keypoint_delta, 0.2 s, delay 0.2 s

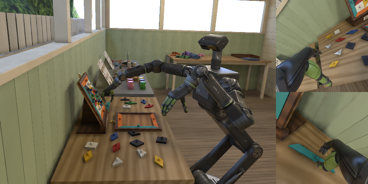R -216 604 1862, 1 100 0, -100 1 -7, 31, tips 15 24 125, 24 70 126, 7 70 125, -10 40 66, -21 39 59. L 190 407 1120, 0 100 0, 97 0 25, 96, tips 15 12 123, 21 -106 124, 4 -106 125, -13 -107 122, -28 -104 102. Base. Camera 666, 1 27 96, 100 -3 0

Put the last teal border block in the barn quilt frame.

R497512504504500497494499498t500500500i500500500m500500500r500500500l500500500 L500500500500500500500500500 B500500500
